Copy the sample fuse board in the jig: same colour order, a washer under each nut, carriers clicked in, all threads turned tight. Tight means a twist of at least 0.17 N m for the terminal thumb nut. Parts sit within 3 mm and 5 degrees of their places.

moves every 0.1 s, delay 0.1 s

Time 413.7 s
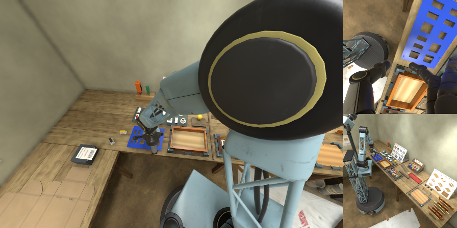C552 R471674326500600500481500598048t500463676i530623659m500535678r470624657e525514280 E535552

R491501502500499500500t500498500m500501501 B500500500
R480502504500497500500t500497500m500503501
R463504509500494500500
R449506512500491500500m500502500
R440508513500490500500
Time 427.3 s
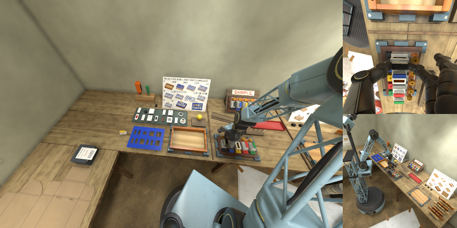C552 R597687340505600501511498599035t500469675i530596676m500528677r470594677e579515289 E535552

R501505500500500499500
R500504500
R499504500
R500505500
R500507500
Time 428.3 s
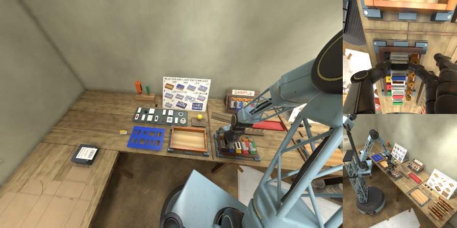C552 R597689341508600502511497599035t500469675i530596676m500527677r470594677e577516292 E535552

hold
hold
hold
hold
R501498499
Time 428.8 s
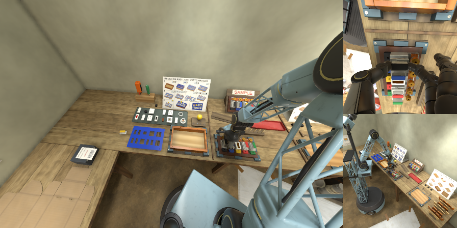C552 R597689341507600501511498599035t500469675i530596676m500528677r470594677e577516291 E535552

R501495499499500501500
R500495499499500502500
R500497499500500503500
R500500500500500503500
R501500500500500503500
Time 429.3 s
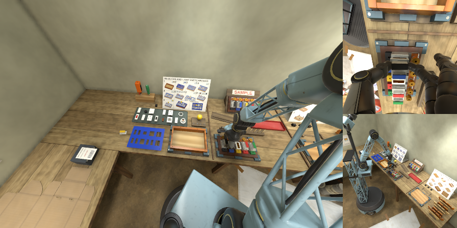C552 R597687340504600501511499599035t500469675i530596676m500528677r470594677e579516289 E535552

R500500499500501503500
R501500499500501503500
R500500499500500503500
R501500499500500503500
hold
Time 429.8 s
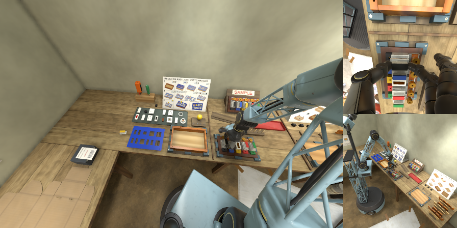C552 R597688340499600500511500599035t500469675i530596676m500528677r470594677e584516288 E535552

hold
hold
hold
hold
R500499501501500500500
R499499502502499501500
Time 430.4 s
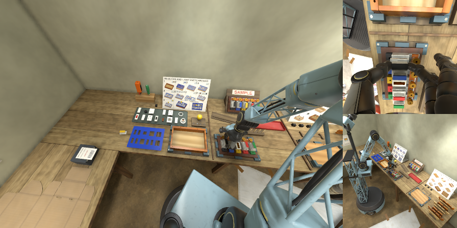C552 R597688340498600501511500599035t500469675i530596676m500528677r470594677e586516288 E535552

hold
hold
hold
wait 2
R500501500
R500503499
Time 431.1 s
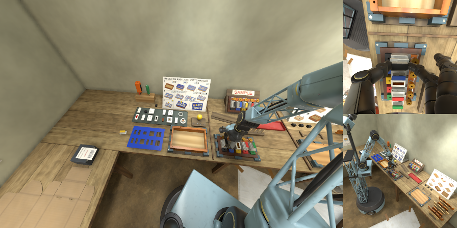C552 R597688340497600502511498599035t500469675i530596676m500528677r470594677e587516287 E535552

R501504499
R501504500
R500504500
R500505500
R500505500
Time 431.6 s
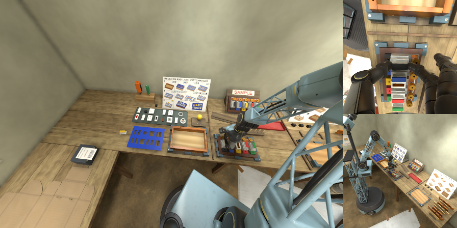C552 R597689340497600502511498599035t500469675i530596676m500528677r470594677e588517289 E535552

R500506500
R500507500
R499507499
R499508499
R500510499
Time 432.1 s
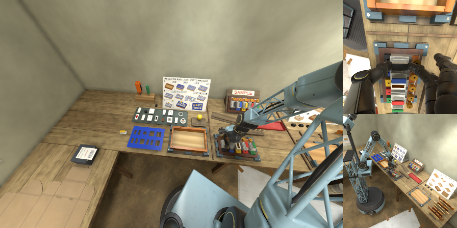C552 R597691340498600502511498599035t500470675i530596676m500528677r470594677e588518290 E535552

R500509500
R500510500
R500511500
R500500501500500500500
R500500500
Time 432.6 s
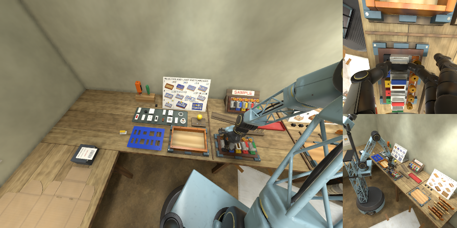C552 R597692341498600503511497599035t500469675i530596676m500528677r470594677e589519291 E535552

hold
hold
hold
hold
R500501500499500501500t500519494i500499500m500471489
Rt500505499i500499500m500491498
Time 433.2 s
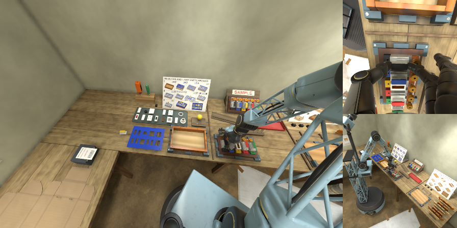C552 R597692340498600504511497599035t500469675i530595676m500528677r470594677e589518290 E535552

Rt500499500i500501500m500500501
R499501500i500501500m500501500
Rt500499500
Rm500501500
Rt500497500m500503500
Rt500497500
Rt500497500m500503500
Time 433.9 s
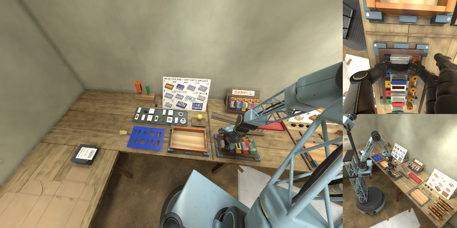C552 R597692340497600503511498599042t500465675i530596676m500530677r470594677e589519290 E535552

Rm500503500
R500498500t500501500m500504501
R500490500
R500482500499500499500
R500478500t500500501i500511494r500511494
R500478501499500499500t500499500i500518489r500517491
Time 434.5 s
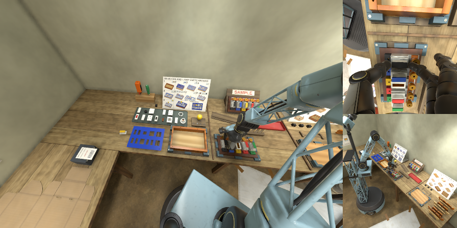C552 R597687340498600502511498599045t500465675i530596676m500534678r470594677e586515286 E535552

R500485500i500520488r500520488
R500492500t500499500i500517488r500516489
R500497500i500511492r500514490
Ri500507494r500510492
hold
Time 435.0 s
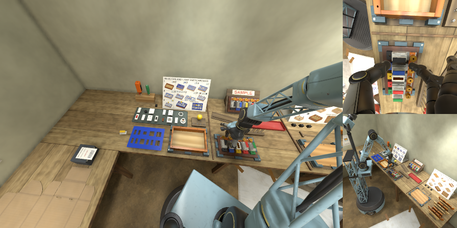C552 R597681340498600502511499599047t500464676i530621660m500534678r470621660e584513282 E535552

Ri500502498
Ri500502499
hold
R498500500t500498500m500503500
R491500501500498500500t500496500m500504500
R480500503500495499500m500503500
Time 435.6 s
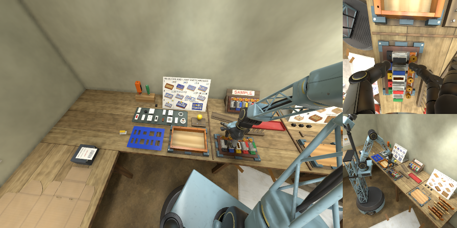C552 R596681340498600501510499599049t500463676i530625657m500535678r470624657e583513282 E535552

R463501505500491499500
R448501508500488500500
R440501509500486500500
R437501509500485500500
R436501508500484500500
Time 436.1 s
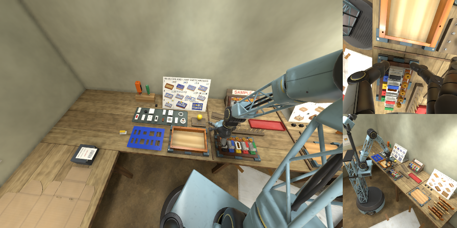C552 R572682343499600501490499600054t500460676i530625657m500537678r470624657e572513286 E535552

R437501509500484500500
R437501509500485500500
R437501509500485500500
R437501508500485501500
R436501509500484501500
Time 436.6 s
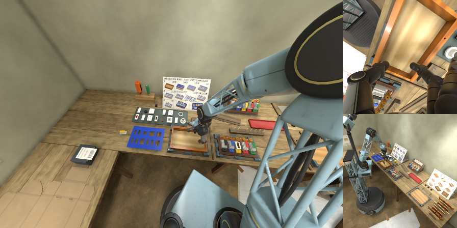C552 R541682347500600501465500594054t500460676i530625657m500537678r470624657e560514290 E535552

R437501509500484500500
R436501509500485500500
R437501509501485501500
R437501508501485501500
R437501509500485501500
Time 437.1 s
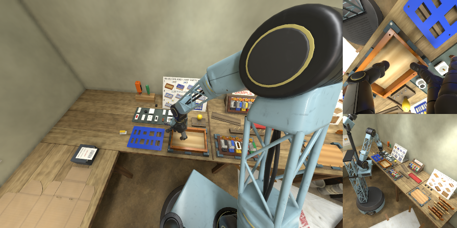C552 R507683352500600500439500579054t500460676i530625657m500537678r470624657e546519297 E535552

R436501509500485500500
R437501509500484500500
R437501508500484501500
R437501508500485501500
R437501509501485500500
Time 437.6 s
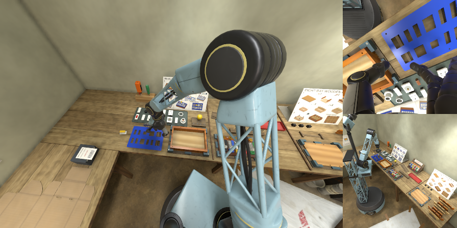C552 R472683356500600500419500558054t500460676i530625657m500537678r470624657e531528306 E535552

R436501509501485501500
R437501509501485501500
R438502509500485501500
R436502508500484500500
R436502508501485500500
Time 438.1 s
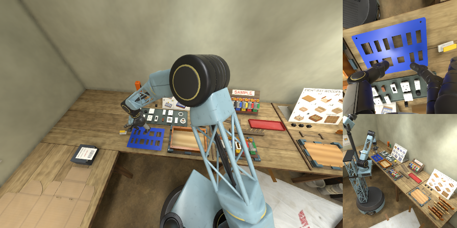C552 R435684361501600499405501531054t500460676i530625657m500537678r470624657e511546315 E535552

R437501508501485501500
R440501508501485501500
R445502508500486501500
R455503506500489501500
R468506505501493501500
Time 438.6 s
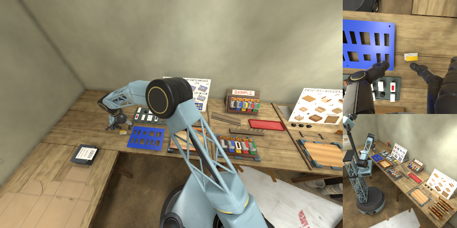C552 R405684364501600499400501506054t500460676i530625657m500537678r470624657e496562318 E535552

R482511503501496501500
R492514501
R499512500
R501506499
R501502499
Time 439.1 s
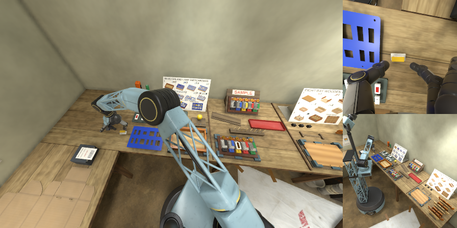C552 R396690365501600499400501499054t500460676i530625657m500537678r470624657e488572319 E535552

hold
hold
hold
R500500500
hold
hold
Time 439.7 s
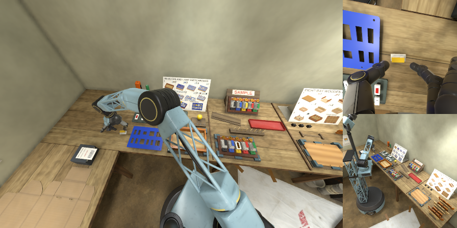C552 R396691366500600500400500499054t500460676i530625657m500537678r470624657e488572319 E535552

hold
R503508500501498500500
R504517501501497500500t500501500m500499500
R504521501t500502500i500499501m500496500
R502519501t500506499i500497503m500491498r500496504
R501514499t500502500i500500499m500498500r500501500
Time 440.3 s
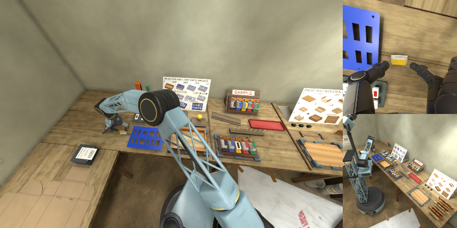C552 R397696366500600500400500496052t500461676i530625657m500536678r470624657e488574320 E535552

R500508499t500504500i500500499m500495499r500499500
R500504499t500500501i500502498m500503501r500502498
hold
Rr500505496
Rt500502500m500499500r500503497
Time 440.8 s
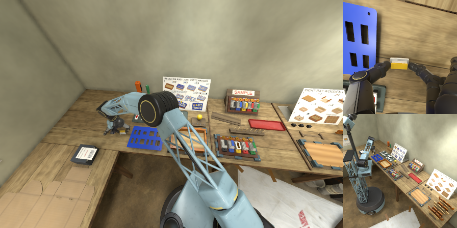C552 R397701366500600500400500496046t500464676i530625656m500533678r470622660e487576320 E535552

Rt500505500m500494500
Rt500509500m500491500
Rt500507500m500490500
Rt500506498i500498502m500491497r500498502
Rt500516494i500493506m500476490r500493506
